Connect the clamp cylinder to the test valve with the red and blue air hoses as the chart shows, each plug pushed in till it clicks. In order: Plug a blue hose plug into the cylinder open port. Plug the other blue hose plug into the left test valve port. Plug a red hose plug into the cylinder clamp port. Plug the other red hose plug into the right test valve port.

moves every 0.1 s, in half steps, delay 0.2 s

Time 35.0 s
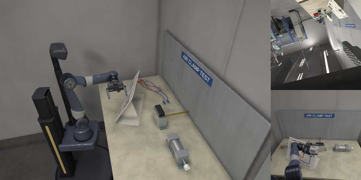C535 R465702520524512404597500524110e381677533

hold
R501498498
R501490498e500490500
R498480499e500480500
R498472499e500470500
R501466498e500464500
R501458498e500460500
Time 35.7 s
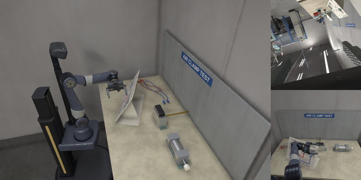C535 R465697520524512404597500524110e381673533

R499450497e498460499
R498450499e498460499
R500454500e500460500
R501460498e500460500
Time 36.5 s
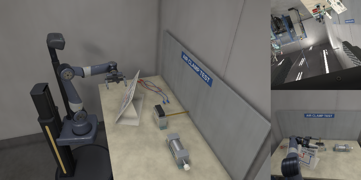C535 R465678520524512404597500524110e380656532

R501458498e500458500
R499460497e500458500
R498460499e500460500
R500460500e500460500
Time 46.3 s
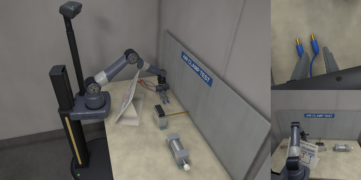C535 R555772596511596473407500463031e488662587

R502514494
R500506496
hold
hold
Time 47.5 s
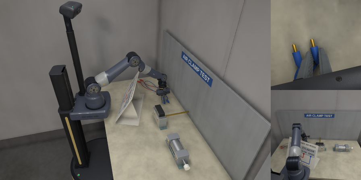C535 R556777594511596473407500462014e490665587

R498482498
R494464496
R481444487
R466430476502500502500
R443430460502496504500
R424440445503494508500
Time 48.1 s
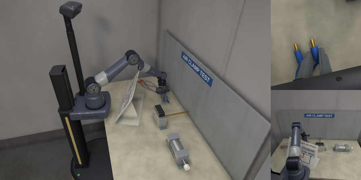C535 R552766592511596473407500462014e485655585

R411454438503494510500
R409464432505492510500
R411468426505490510500
R418472420505490510500
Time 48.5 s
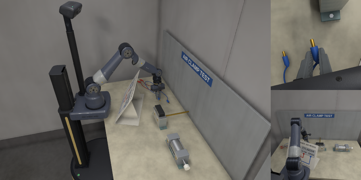C535 R537757581507597476409496458014e473638576

R433478408505488508500
R455484399504486504500
R478494389502484502500
R496502386500484498500
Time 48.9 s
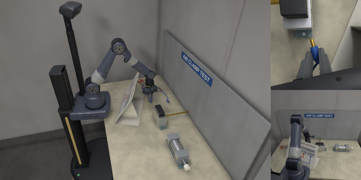C535 R521751559504598480415493448015e464628564

R504506385500482494500
R508508385497480492500
R512510385495482492500
R514512387495482492500
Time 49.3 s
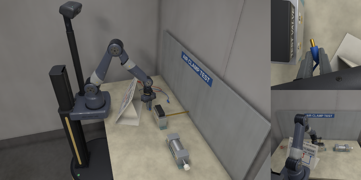C535 R521752533510598482423496437015e463628551

R514512385495480492500
R516510383493476492500
R514510385490462497500
R514512387488450499500
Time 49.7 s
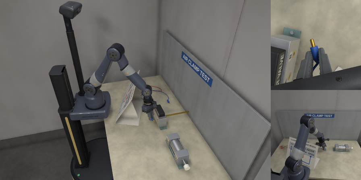C535 R525755508518596481433498426015e465631538

R516512385486446499500
R514512385484446501500
R514510385484446501500
R514510387484448499500
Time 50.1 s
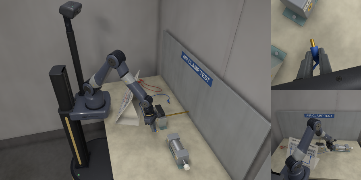C535 R528758482526594480467489406015e466638524

R514510387484446499500
R514512387482444501500
R523514392482452503500
R533518403486464503500
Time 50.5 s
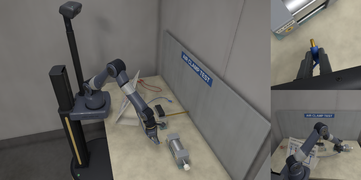C535 R532760457533592481506478403014e466647509

R542520437492478501500
R542518471
R528510492498498500500
hold
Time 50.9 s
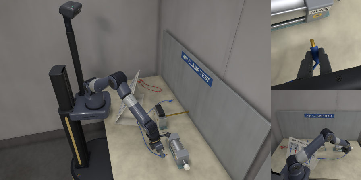C535 R540765442535592481524472407014e470661501

hold
hold
hold
hold
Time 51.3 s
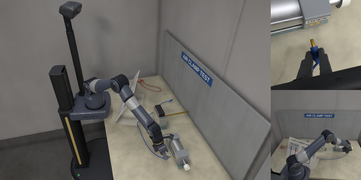C535 R541765442535592481524471407014e471662501

hold
R500498504
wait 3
R509500491
R523502482498500500500
R525504486
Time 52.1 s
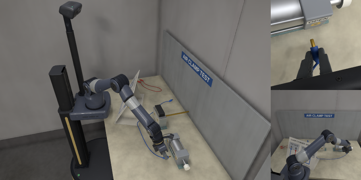C535 R543765441535592481524471407014e472663501

R522502492498500500500
R516498499
R510498501
R504498502
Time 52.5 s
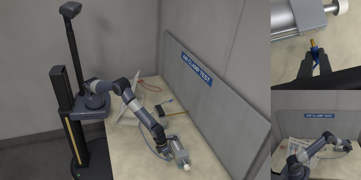C535 R547766439535592480524471408014e474668500

R500498502
hold
hold
R500498502
R504498502
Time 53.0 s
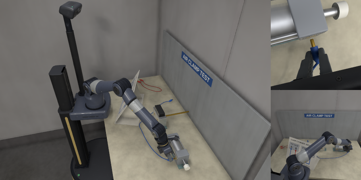C535 R548767439535591480524470408014e475668500

R506498504
R508498503
R512498503
R514498505
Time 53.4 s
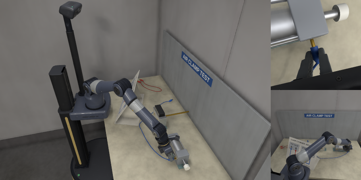C535 R550766440535592480524471408014e475669501

R518498505
R523498506
R521498507
R525500506
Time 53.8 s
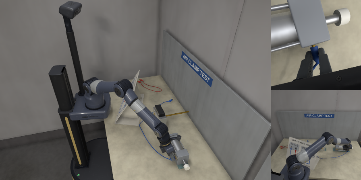C535 R552766440534592480524471407014e477671501

hold
hold
R510498503
R504498502
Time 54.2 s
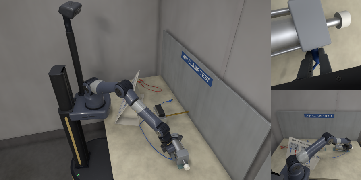C535 R553766441534592480524471407014e478672501

R500498500
R496498500
hold
hold
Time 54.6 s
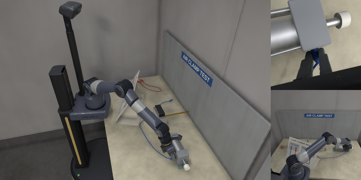C535 R553766441535592480524470408014e477671501

hold
hold
R496498500
R494498500
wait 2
R494498500500500502517
hold
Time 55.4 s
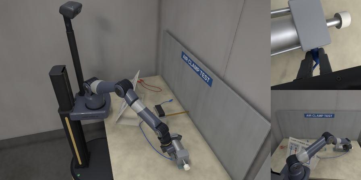C535 R553767441535591480524470408014e477671501

hold
hold
R498498500
hold
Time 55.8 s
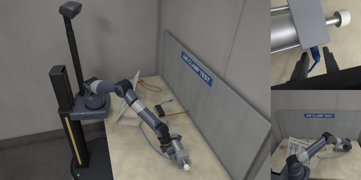C535 R553767440535592480524471408031e477671501

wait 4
R500498502
hold
R500498504
hold
hold
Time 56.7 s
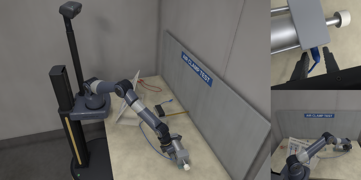C535 R553767441535592480524471408031e477671501

R491476511
R484452525
R481438549
R485440573502498502500
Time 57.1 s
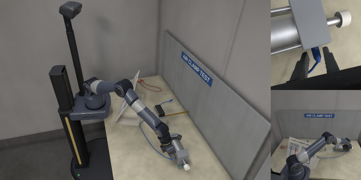C535 R552762443535592480524470408031e475665503

R492446591504496502500
R501458600504494504500
R509472602506492504500
R516480607506492504500
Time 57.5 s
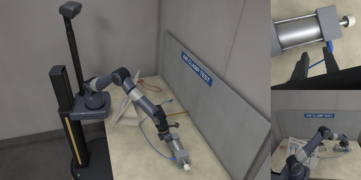C535 R550751459534592482526472408031e472650514

R518486607506492504500
R522492609506490504500
R524496607506490504500
R523498605506492502500
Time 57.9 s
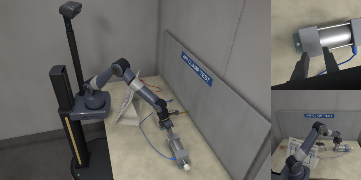C535 R554747485533594489534477409031e473644525

R523500605506492500500
R521500603504492500500
R521500605504490500500
R518500607506490500500
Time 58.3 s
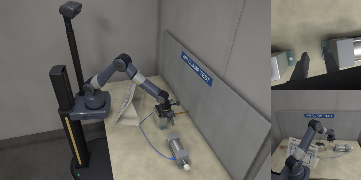C535 R559748505532594494539480410031e476642535

R514502607506490500500
R510506608506488502500
R506508608508488501500
R502506608508488501500
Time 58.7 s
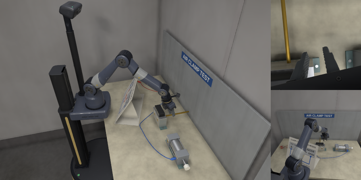C535 R563749532532595500547484413031e478641545

R500506608508486501500
R500508608510486501500
R500508608512486501500
R499504606512486501500
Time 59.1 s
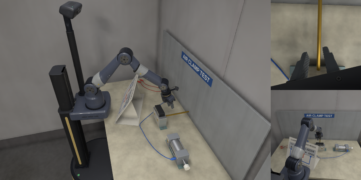C535 R563751556530595509556490417031e479641554

R502504610512486501500
R504506608510488499500
R507514604508492499500
R511522593506494502500
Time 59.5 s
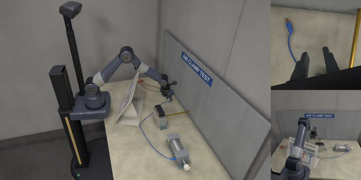C535 R563752577528594519563497422031e481643563

R513530569
R511532539
R507520518502500498500
hold
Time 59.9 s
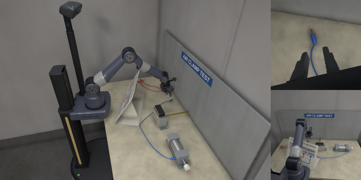C535 R566758595527594522566499425031e485650571

R498498498
hold
hold
hold
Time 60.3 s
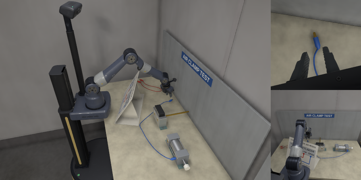C535 R567760597527593523566499425031e486651571

R498498496
R498498494
hold
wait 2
R504516502
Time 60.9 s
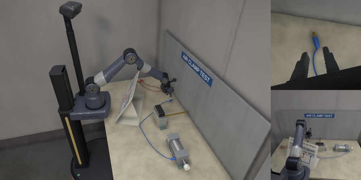C535 R567760596527593523566499425031e486651571

R509536507
R513552511
R517558513
R513552511
R509538509
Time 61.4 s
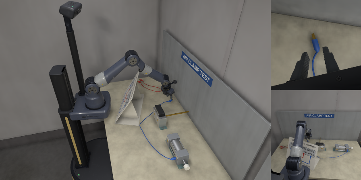C535 R569769598527593523566500425031e491659573

R506522506502500500500
R504512502
R500506500
hold
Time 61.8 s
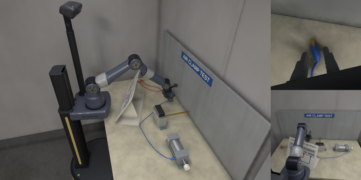C535 R572776600527593524566500425031e494665574

hold
hold
R498498498500500500469
hold
hold
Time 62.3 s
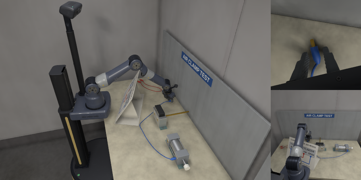C535 R571777600527593524566500425026e494665574

hold
hold
hold
hold
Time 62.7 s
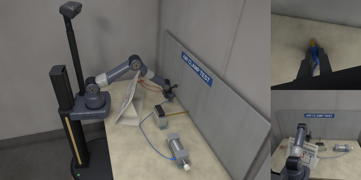C535 R571777600527593524566500425014e494665574

hold
R498482498
R494464496
R477446490500496500500
R459436481502492502500
R432440469504490504500
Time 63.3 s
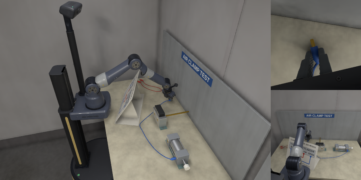C535 R570770599527593524566500425014e491659573

R413456460506490504500
R403466457510488503500
R403474455510486505500
R400480451511484507500
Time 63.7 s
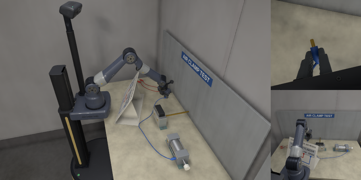C535 R552760591523592531572505431014e481644566

R400482447511482507500
R404484441513480507500
R411488434513482507500
R420494421517490507500
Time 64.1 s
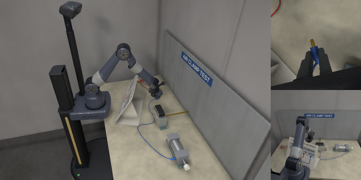C535 R534756581515591539579512440014e472635557

R438498416521500509500
R458504419523512510500
R477508425525522512500
R490508443523526512500
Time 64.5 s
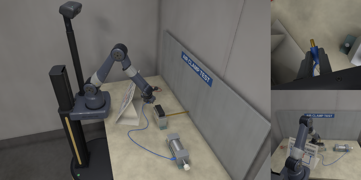C535 R518755562509584553579527444014e469634542

R497508456521526515500
R500508468521526517500
R500506476521526517500
R501506480521526519500
